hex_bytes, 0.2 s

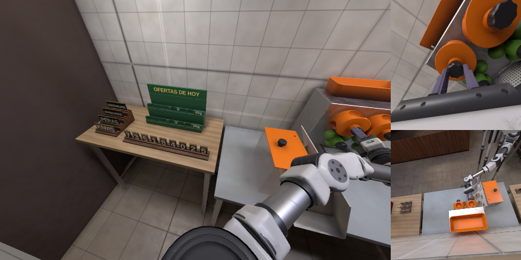R 725 390 433, 26 1 97, 74 64 -21, 35. Base. Camera 712, 0 65 76, 100 0 0

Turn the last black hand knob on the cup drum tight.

8007FF8007EB7FBA43C26800800800
